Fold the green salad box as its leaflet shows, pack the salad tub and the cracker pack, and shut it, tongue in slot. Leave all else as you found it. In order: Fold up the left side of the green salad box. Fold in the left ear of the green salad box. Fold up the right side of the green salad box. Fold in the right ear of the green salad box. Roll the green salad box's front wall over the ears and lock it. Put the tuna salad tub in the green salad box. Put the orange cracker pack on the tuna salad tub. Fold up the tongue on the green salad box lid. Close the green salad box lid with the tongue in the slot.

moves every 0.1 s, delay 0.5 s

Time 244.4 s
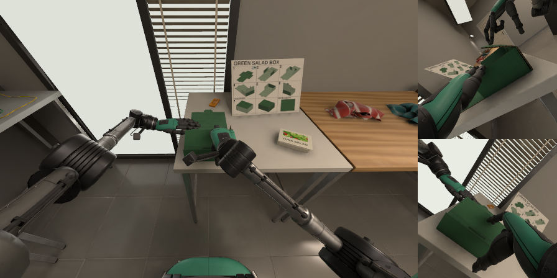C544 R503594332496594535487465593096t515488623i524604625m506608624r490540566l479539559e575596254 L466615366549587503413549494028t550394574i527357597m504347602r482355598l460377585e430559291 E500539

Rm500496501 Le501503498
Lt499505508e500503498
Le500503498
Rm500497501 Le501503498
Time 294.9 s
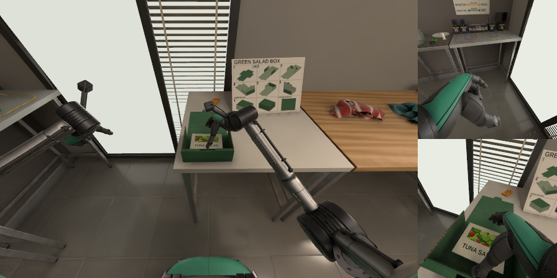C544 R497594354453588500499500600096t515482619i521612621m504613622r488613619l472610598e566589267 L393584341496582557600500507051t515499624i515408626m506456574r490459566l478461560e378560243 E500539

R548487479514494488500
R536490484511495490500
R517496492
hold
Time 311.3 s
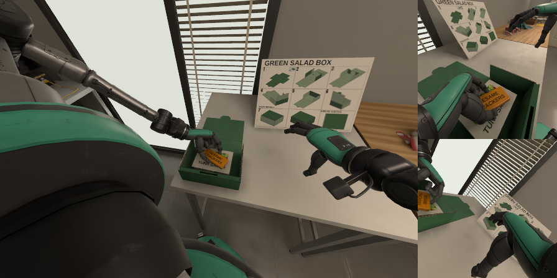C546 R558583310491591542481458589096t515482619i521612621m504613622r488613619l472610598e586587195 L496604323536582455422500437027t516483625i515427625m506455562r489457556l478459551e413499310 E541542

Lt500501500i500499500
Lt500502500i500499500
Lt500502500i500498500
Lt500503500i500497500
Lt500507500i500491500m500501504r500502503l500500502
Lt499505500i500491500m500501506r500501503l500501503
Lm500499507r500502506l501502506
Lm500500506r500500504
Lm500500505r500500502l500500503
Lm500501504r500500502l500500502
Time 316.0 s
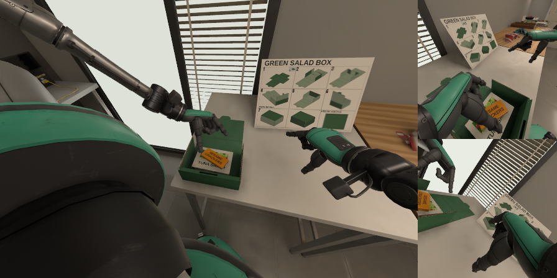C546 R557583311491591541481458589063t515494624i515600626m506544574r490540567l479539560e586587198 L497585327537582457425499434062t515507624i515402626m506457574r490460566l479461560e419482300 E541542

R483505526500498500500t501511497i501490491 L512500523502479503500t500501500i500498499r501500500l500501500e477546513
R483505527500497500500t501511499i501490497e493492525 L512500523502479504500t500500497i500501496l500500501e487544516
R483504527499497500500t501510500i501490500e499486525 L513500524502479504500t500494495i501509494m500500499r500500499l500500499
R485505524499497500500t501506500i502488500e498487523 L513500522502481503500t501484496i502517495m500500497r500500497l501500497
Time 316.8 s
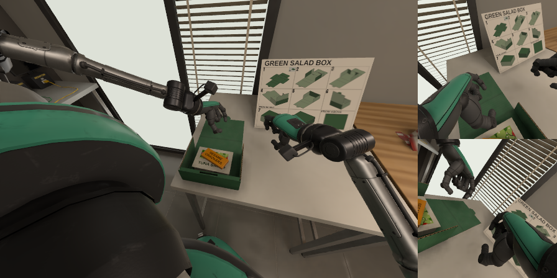C546 R543588333489592537473461588017t517526606i517571608m506544574r490540566l479539560e579583220 L507585346545588484472497404032t516485611i516421612m506457574r491460566l479461560e406508308 E541542

R484508524t500497500i500498500m500500501r500500499 L507507526501495508500
R483512524500499500500t500501500m500500501r501500500 L505513530501505511500
R483514523m500500501r500500501e491489519 L502514533501512513500t500501500
R483516521i500499500l500500501e496483519 L499515534501515513500
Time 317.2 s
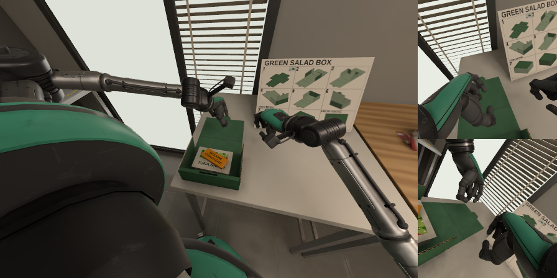C546 R538589340488592536471462588006t518531607i518560608m506544574r490540566l479539560e577581226 L511585354544590495491499400024t516480609i516426611m506457573r490460565l479461559e406525313 E541542

R483515521t500506497i501493497m500500498r500500498l500500499e497480519 L498515534501515513500
R482514522t500501500i500501500m500500499r500500499l500500501e493478520 L498515534501515513500
R482516521500500500500i500502500r500501500e489479521 L499516534501516514500
R483516521m500500501r500500501l500500501e485478521 L499516534501516513500
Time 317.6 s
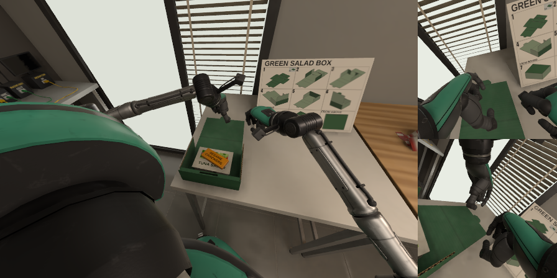C546 R532593349487593535468462587004t518531606i518558608m506543575r490540566l479539559e571578234 L513588364535594499498499400031t516484608i516421608m506457574r490460566l479461560e413554315 E541542

R486517518e485481518 L499517532501514512500
R492517510e490488511 L499521527501510509500
R497519503e495495505 L501526521501506506500
R500519500e497497503 L502530517
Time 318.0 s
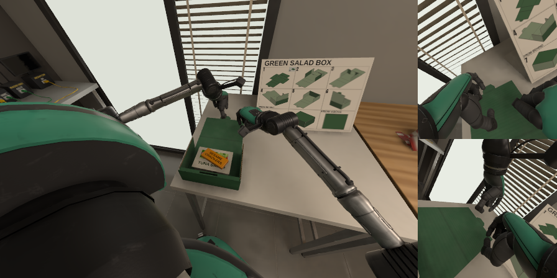C546 R524600360487593535468462587000t518537605i519556607m506543573r490540565l478539559e568568244 L511596379513599493475496403031t516485608i516421608m506457574r490460566l479461560e425560320 E541542

R500516500e498497502 L502526512
R500509500 L500515507
hold
hold
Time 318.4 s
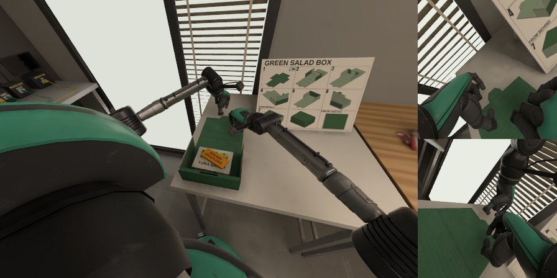C546 R519607365488593535468463587001t518535606i519558607m506543574r490540566l478539560e563562249 L511604391497600491459491409031t516485608i516421608m506457574r490460566l479461560e435562323 E541542

hold
hold
R500504499 L500500500
R500508499
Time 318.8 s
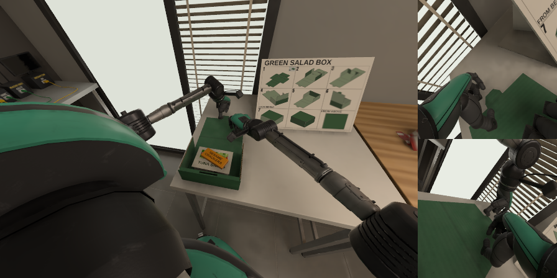C546 R519612366487593536468462587001t518535606i519558607m506543574r490540566l478539560e562561250 L511612395495600491458490410031t516485608i516421608m506457574r490460566l479461560e438564323 E541542

R500510498
R500508498
R500505499
hold
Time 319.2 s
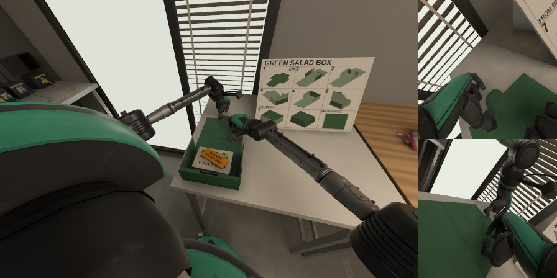C546 R519612366487593536468462587001t518535606i519558607m506543574r490540566l478539560e562562250 L511612395495600492458491410031t516485608i516421608m506457574r490460566l479461560e437564323 E541542

hold
hold
R500505500
R500507500t500498501
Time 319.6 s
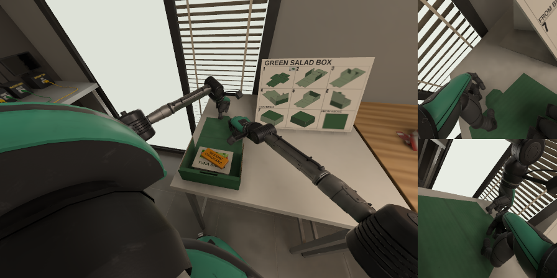C546 R519615365487593536468462587000t517536606i519558607m506543574r490540566l478539560e562563249 L511612395496600492458491410031t516485608i516421608m506457574r490460566l479461560e437564323 E541542

R501509500
R501510501t501497502
R501511501
hold
Rt501496503
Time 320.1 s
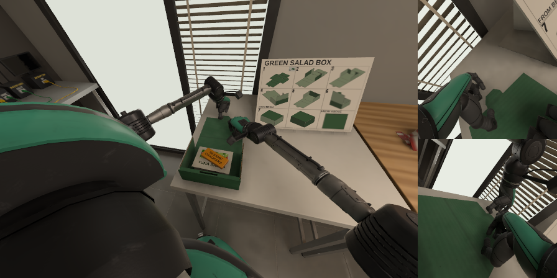C546 R519615365488593535468463587000t517537605i519558607m506543574r490540566l478539560e561563250 L511612396496600492458491410031t516485608i516421608m506457574r490460566l479461560e437564323 E541542

hold
Rt501495503
Rt501495503
hold
R501512501t502494503 L500502502
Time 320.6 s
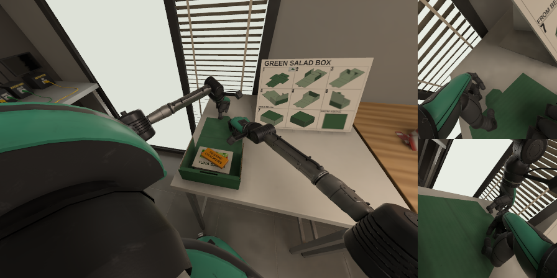C546 R519615365488593535468463587000t517537606i519558607m506543574r490540566l478539560e561563250 L511612396496600492458491410031t516485608i516421608m506457574r490460566l479461560e438564323 E541542

L500504502
L500506502
Rt502493504 L500506502
L500506501
L500506501
L500506502
R501513500501501501500 L500506502
R501512500t502493503 L501506502
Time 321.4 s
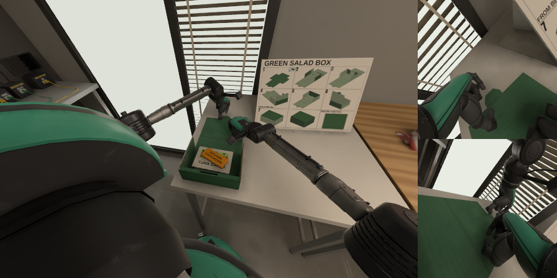C546 R519615366488593535468463587000t517537606i519558607m506543574r490540566l478539560e561562251 L511613396496600492458491410031t516485608i516421608m506457574r490460566l479461560e438565323 E541542

Rt502492503 L501506501
L500505500
Rt502492504 L499503498
L500502502
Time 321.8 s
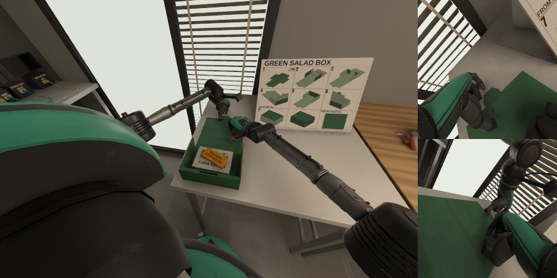C546 R519615366488593535468463587000t517536606i519558607m506543574r490540566l478539560e561562251 L511615396496600492458491410031t516485608i516421608m506457574r490460566l479461560e438565323 E541542

Rt502491504
Li499500501
hold
hold
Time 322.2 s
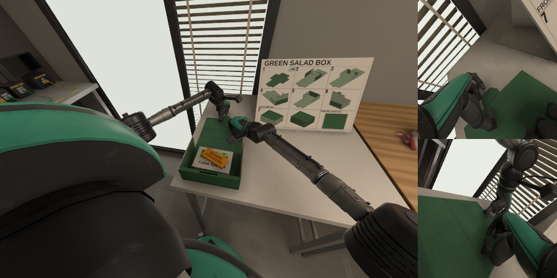C546 R519615366488593535469463587000t517537606i519558607m506543574r490540566l478539560e561563250 L512616396496600493458492410031t516485608i516421608m506457574r490460566l479461560e438566323 E541542

Rt502490503
L499503501
L499503500i500499501
R501513500t502490503 L499503498
L499503498
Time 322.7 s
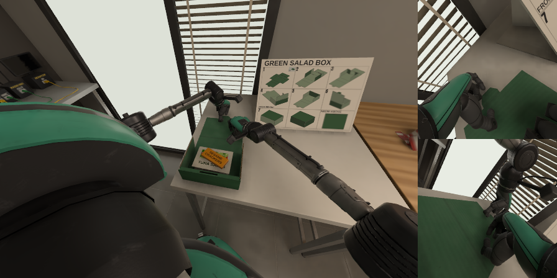C546 R519615366488593535468463587000t517536606i519558607m506543574r490540566l478539560e561563250 L512616396496600493458492410031t516485608i516422608m506457574r490460566l479461560e438566323 E541542

Rt502490503 L499504498
Rt503490502 L499504498
L500502502
Rt503491502
Rt503491502
Rt503490502 Li499499500
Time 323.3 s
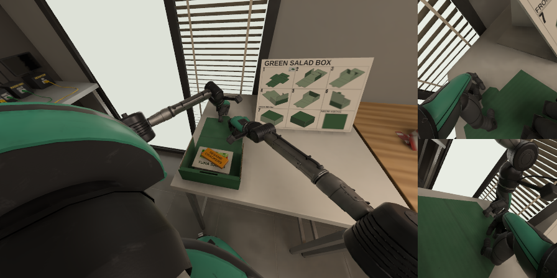C546 R519615366488593535468463587000t517536605i519558607m506543574r490540566l478539560e561562250 L511616395496600493458492410031t516485608i516421609m506457574r490460566l479461560e437566322 E541542

Li499498500
L500503501500500500500
hold
L500503500
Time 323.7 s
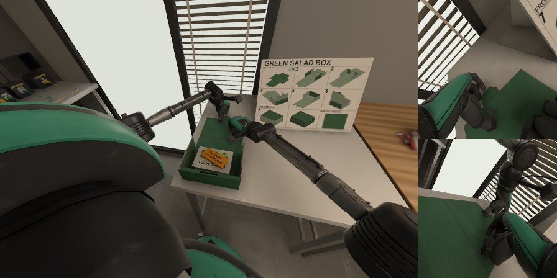C546 R519615366488593535468463587000t517536603i519558607m506543574r490540566l478539560e561562251 L511616395496600493458492410031t516485608i516422609m506457574r490460566l479461560e437566322 E541542

L499503499
hold
L500503500
L500503500i499500501
Rt504490504
hold
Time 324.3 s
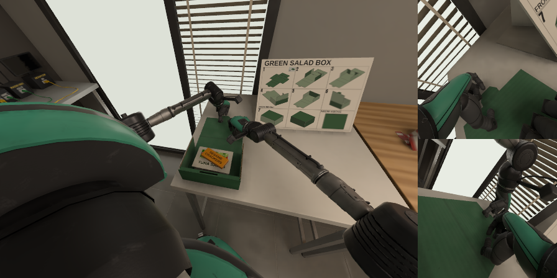C546 R519615366488593535468463587000t517536601i519558607m506543574r490540566l478539560e561562251 L511616395496600493458492410031t516485608i516421608m506457574r490460566l479461560e437566322 E541542

hold
L500500500
L500497499i500501502
R501513499 L500495499
L500493499i500501500
L499493497i500501499
R500513499 L499493496
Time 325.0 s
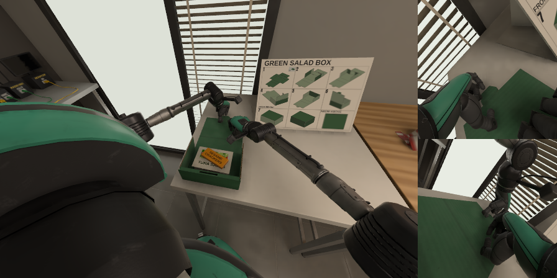C546 R519615366488593535468463587000t518536601i519558607m506543574r490540566l478539560e561562250 L511616394496600493458492410032t516485608i515420609m506457574r490460566l479461560e436566322 E541542

L498495495i500500499
L499496494
hold
hold
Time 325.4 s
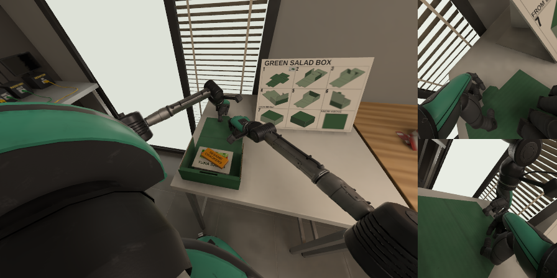C546 R519615366488593535468463587000t518536601i519558607m506543574r490540566l478539560e561562250 L511614393496600493458492410031t516485608i515421610m506457574r490460566l479461560e436565322 E541542

hold
hold
hold
hold
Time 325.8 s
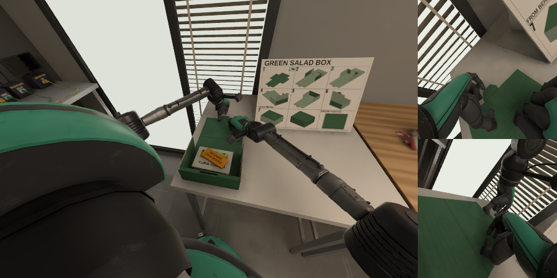C546 R519615366488593535468463587000t518536601i519558607m506543574r490540566l478539560e561562250 L510612391496600493458492410031t516485608i516421609m506457574r490460566l479461560e433564322 E541542

L499501502
hold
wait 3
L500501501
Rt503490504
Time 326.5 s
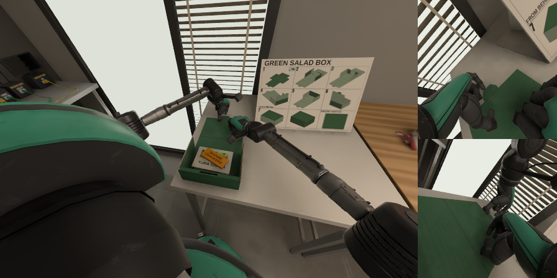C546 R519615366488593535468463587000t518536601i519558607m506543574r490540566l478539560e561562250 L510612391496600493458492410031t516485608i516421608m506457574r490460566l479461560e433564322 E541542

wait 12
L500501501
hold
hold
hold
hold
hold
hold
hold
hold
hold
L502503506499501500500
L503506510
L504508511
L503509508
L501508504500500499500
L500508501
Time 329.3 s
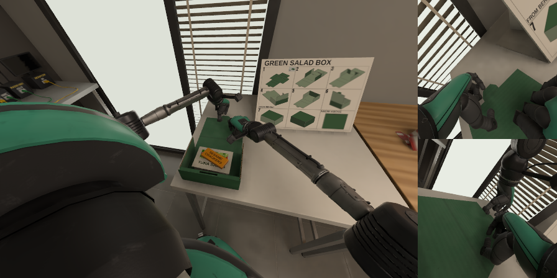C546 R519615366488593535468463587000t518536601i519558607m506543574r490540566l478539560e561562250 L510612391496600493458492410031t516485608i516421608m506457574r490460566l479461560e433564322 E541542

hold
hold
L500501501
hold
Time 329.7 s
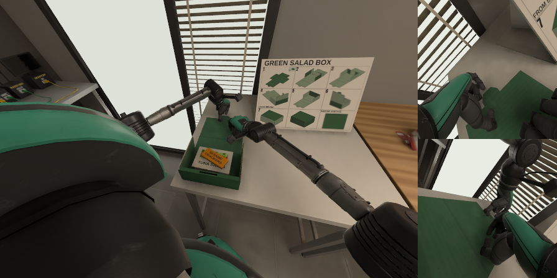C546 R519615366488593535468463587000t518536601i519558607m506543574r490540566l478539560e561562250 L511615394496600492457491410031t516485608i516421608m506457574r490460566l479461560e437566322 E541542

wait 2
L500501500
L499501499
L499501498
L499501498
L500501498
L499501498
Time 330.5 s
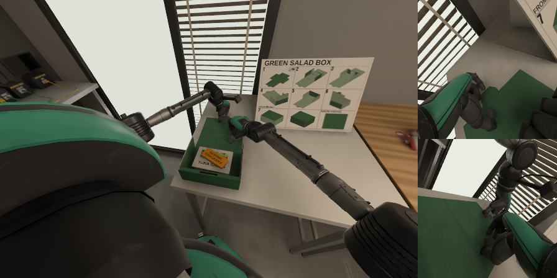C546 R519615366488593535468463587000t518536601i519558607m506543574r490540566l478539560e561562250 L511616394497600492457491410031t516485608i516421608m506457574r490460566l479461560e437566322 E541542

L499501497
L499501497
L500501502i501503500
Li501505500
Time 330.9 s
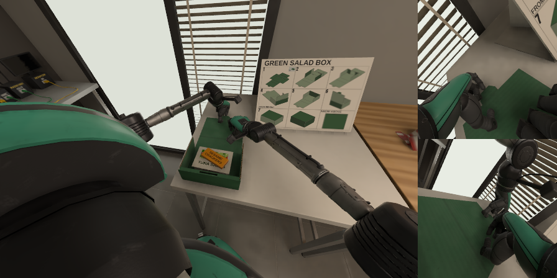C546 R519615366488593535468463587000t518536601i519558607m506543574r490540566l478539560e561562250 L511616393497600492457491410031t516485608i516421608m506457574r490460566l479461560e436566322 E541542

Li501505500
hold
hold
Li500504499
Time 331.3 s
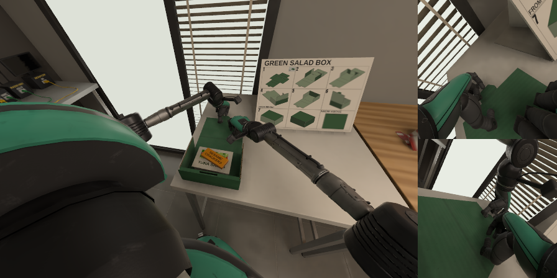C546 R519615366488593535468463587000t518536602i519558607m506543574r490540566l478539560e561562250 L511616392497600492457492410033t516485608i515417609m506457574r490460566l479461560e435566322 E541542

L500502500
L500502498
L499502497
Li501505499
R501513499
Li501507499
hold
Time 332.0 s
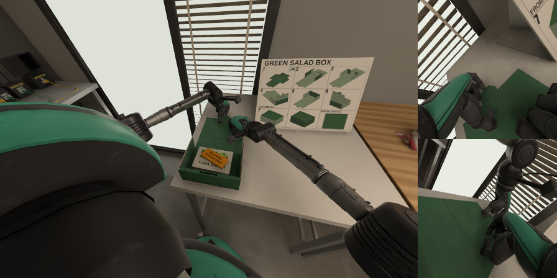C546 R519615366488593535468463587000t518536602i519558607m506543574r490540566l478539560e561562250 L511616393497600492457491410032t516485608i515420609m506457574r490460566l479461560e435566322 E541542

hold
Li501508499
hold
Li501508499
R501512499 Li501508499
L501500498
L501497498
R501513499 L501494498
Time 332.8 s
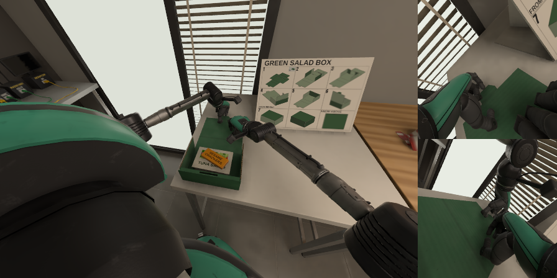C546 R519614366488593535468463587001t518535602i519558607m506543574r490540566l478539560e561562250 L511616393497600492457492410032t516485608i515419609m506457574r490460566l479461560e435566321 E541542

Rt502492503 L500493497i501508498
R501512499 L500493495
L500493493
L500494492
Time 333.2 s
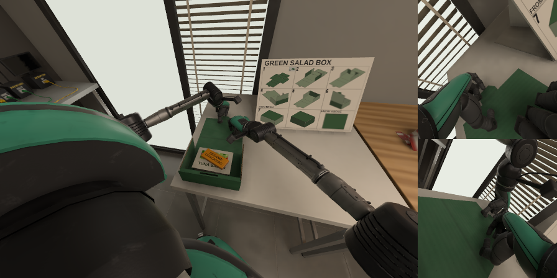C546 R519614366488593535468463588002t519534602i519558607m506543574r490540566l478539560e561562250 L511616392497600492457491410031t516485608i515421609m506457574r490460566l479461560e435566321 E541542

Rt501493503 L499496492i501508498
L500499493i501508498
Li501506498
hold
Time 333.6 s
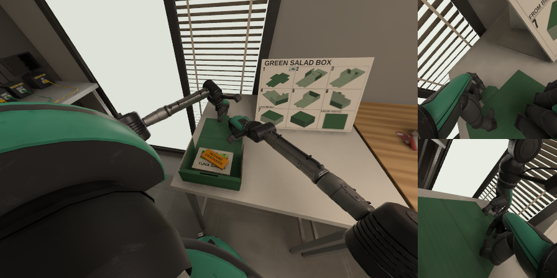C546 R519614365488593534468463588003t519533603i519558607m506543574r490540566l478539560e561562250 L510613391497600492457492410031t516485608i515421609m506457574r490460566l479461560e433565321 E541542

Li500501501
Rt501493502 Li499498502
Li499494502
hold
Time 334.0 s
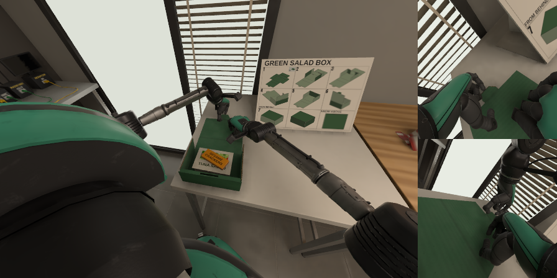C546 R519614366488593535469463588003t519533603i519558607m506543574r490540566l478539560e561562250 L510610389497600493457492410029t516485608i516424607m506457574r490460566l479461560e432564321 E541542

Rt500493503
Li500498500
hold
hold
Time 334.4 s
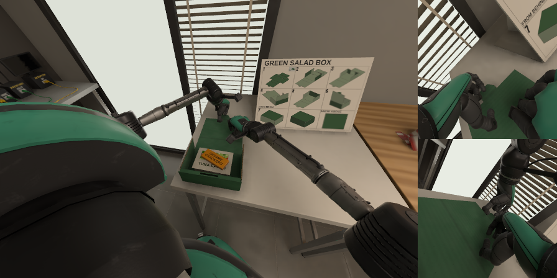C546 R519614366488593535469463587003t519533603i519558607m506543574r490540566l478539560e561562250 L510611388497600492457491410029t516485608i516426608m506457574r490460566l479461560e431564321 E541542

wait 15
Rt500493502
hold
hold
Rt500493503
hold
hold
hold
hold
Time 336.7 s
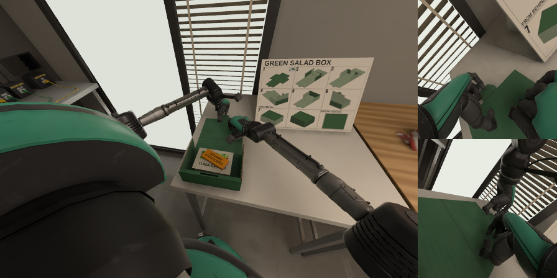C546 R519614366488593535469463588003t518533603i519558607m506543574r490540566l478539560e561562250 L510611389497600492457491410031t516485608i516421608m506457574r490460566l479461560e432564321 E541542

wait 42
L500501508499499501500
L499502513
L500506515
L502511513500499500500
L502515508
L501515503
L499511496
L498505490
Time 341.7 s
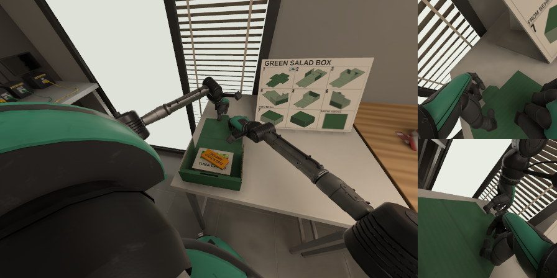C546 R519614366488593535469463588003t518533603i519558607m506543574r490540566l478539560e561562250 L510611392496600491458490410031t516485608i516421608m506457574r490460566l479461560e434564322 E541542

L497501487
L497499487
L498497488
L497496487i500503500
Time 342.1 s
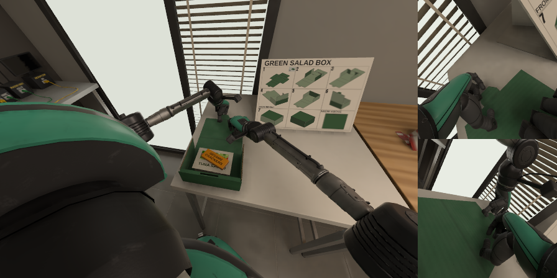C546 R519614366488593535469463588003t518533603i519558607m506543574r490540566l478539560e561562250 L510616394496600491459490409031t516485608i516421608m506457574r490460566l479461560e436566322 E541542

L497499486
L497502485i501507500
L497506485i501508499
L498507486i501508499m499500500
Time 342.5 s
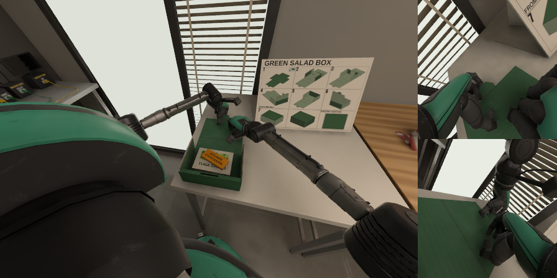C546 R519614366488593535469463588003t518533603i519558607m506543574r490540566l478539560e561562250 L509615388496600492459491409033t516485608i515417609m506456575r490460566l479461560e431565320 E541542

L499506491i501509499
hold
L500502501i500502500
Lm501500500
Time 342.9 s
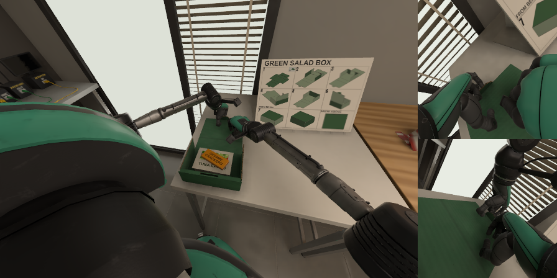C546 R519614366488593535469463588003t518533603i519558607m506543574r490540566l478539560e561562250 L508614383496600492459491409033t516485608i515417609m506457574r490460566l479461560e427564319 E541542

Li500499500
hold
Li500498501
Li499497501
hold
